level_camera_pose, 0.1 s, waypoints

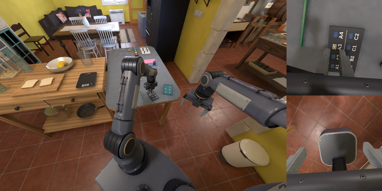R 284 480 300, 0 100 0, 79 0 -62, 110. L 64 671 602, 0 100 0, 89 0 46, 16. Camera 724, 0 77 64, 100 0 0
R571620325500600500579500438110 L516668400500600500589500546016

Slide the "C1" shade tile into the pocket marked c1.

L516675400
